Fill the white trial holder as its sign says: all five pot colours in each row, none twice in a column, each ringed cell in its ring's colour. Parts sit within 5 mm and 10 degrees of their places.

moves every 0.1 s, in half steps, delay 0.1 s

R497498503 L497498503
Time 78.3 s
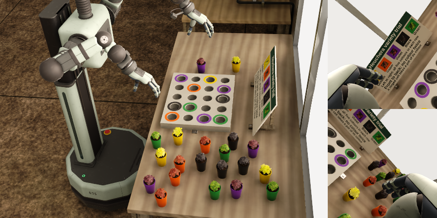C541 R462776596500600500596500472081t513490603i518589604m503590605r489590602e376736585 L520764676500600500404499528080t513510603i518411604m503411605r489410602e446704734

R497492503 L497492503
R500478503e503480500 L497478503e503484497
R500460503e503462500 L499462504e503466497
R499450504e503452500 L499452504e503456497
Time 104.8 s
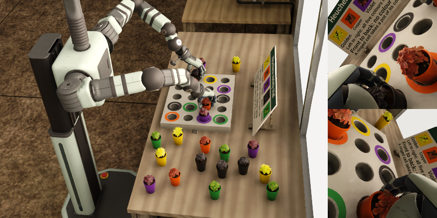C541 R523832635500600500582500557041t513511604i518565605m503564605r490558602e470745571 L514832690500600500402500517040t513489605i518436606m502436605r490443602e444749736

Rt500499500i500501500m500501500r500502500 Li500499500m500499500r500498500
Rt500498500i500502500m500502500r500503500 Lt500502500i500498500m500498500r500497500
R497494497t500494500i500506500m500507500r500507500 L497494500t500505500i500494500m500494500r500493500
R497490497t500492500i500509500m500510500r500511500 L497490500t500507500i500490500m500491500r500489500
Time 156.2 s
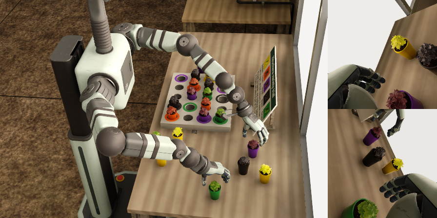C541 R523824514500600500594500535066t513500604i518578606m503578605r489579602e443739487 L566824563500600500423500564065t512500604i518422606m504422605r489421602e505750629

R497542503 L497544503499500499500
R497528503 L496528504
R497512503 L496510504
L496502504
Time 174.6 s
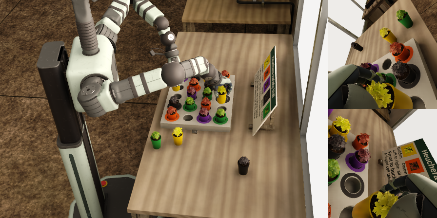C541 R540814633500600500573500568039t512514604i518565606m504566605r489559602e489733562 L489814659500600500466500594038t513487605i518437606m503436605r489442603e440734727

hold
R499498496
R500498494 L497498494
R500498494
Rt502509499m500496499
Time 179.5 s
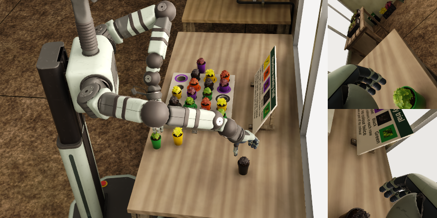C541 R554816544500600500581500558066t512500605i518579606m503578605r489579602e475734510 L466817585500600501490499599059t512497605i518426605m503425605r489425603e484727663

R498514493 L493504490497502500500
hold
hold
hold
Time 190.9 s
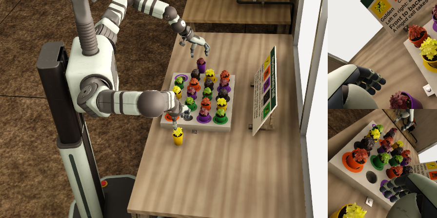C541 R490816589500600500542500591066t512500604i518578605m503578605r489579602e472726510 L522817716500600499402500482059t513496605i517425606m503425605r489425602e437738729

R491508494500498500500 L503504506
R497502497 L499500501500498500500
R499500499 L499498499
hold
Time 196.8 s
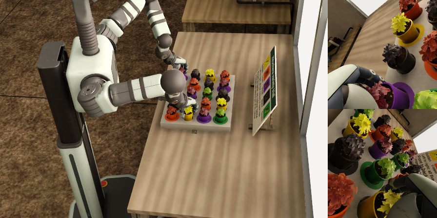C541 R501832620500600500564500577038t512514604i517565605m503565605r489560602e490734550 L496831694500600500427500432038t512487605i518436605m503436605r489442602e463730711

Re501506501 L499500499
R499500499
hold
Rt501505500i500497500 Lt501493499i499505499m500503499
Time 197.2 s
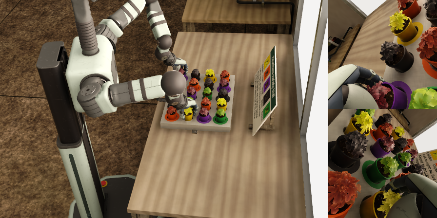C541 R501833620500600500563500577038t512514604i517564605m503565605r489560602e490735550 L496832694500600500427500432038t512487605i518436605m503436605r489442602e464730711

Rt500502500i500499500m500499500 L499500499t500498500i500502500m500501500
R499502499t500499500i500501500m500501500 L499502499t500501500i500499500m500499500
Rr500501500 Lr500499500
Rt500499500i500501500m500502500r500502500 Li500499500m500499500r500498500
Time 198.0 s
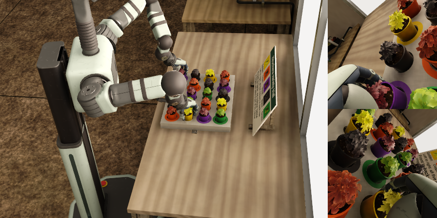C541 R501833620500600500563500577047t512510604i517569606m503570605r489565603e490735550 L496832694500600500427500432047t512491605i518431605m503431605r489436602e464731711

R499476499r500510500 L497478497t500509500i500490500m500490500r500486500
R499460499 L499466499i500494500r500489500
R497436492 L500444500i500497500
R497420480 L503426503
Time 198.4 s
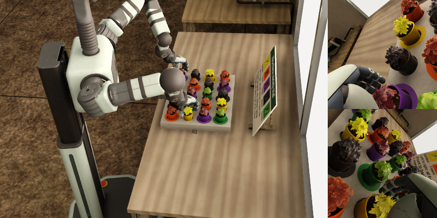C541 R501825620500600500563500577058t512504604i518575606m503574605r489575603e488728549 L496825695500600500427500432065t512499605i518422605m503422605r489422602e460726712

R496418452500502500500e469442440 L519422512500498500500
R496432424500504500500e463454414 L537430528500496500500e454476522
R497454402500504500500e457474397 L559450543500494500500e468496522
R497474394500504500500 L572472553500494500500
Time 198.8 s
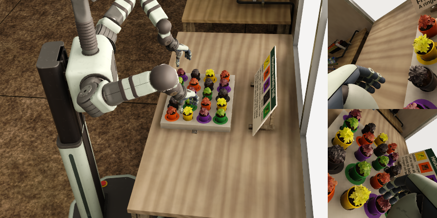C541 R500811606501600500565500576058t512504604i518575605m503575605r489575603e480718533 L504812700500600500428500430066t512500605i518422606m503422605r489421602e451720716

R497488388500504500500 L577488558500494500500
R495498390499504501500 L574496555
R494502403 L564500548501496499500
R493504418500502500500 L553500540501496499500
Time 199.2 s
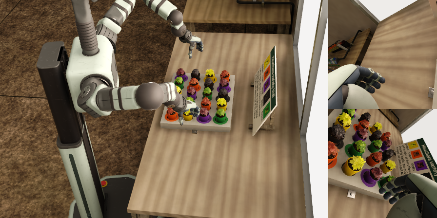C541 R500810584500600500567500574058t512504604i518575605m503575605r489575603e469720510 L519811712500600500431500428066t512500605i518422606m503421605r489421602e453722716

R495506442500502500500 L536504529
R497508463500502500500 L523506519500498500500
R498506482 L510504510
hold
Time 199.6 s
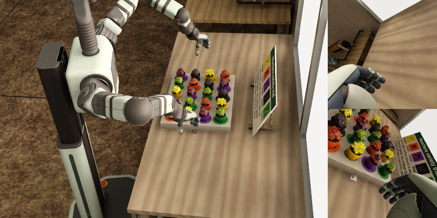C541 R500811575500600500568500574058t512504604i518575605m503575605r489575603e463723502 L525812716500600500432500427066t512500605i518422606m503421605r489421602e456723714

hold
hold
hold
hold
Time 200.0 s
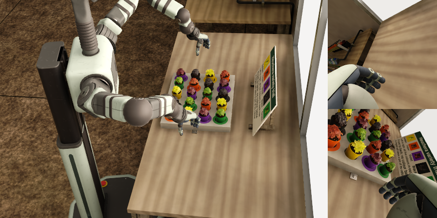C541 R500811575500600500568500574058t512504604i518575605m503575605r489575603e463723502 L525812716500600500432500427066t512500605i518422606m503421605r489421602e456723714

hold
hold
hold
hold
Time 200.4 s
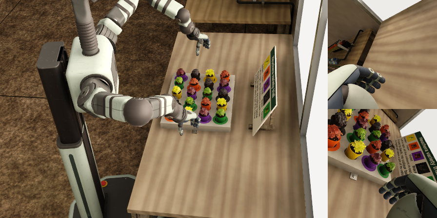C541 R500811575500600500568500574058t512504604i518575605m503575605r489575603e463723502 L525812716500600500432500427066t512500605i518422606m503421605r489421602e456723714

done
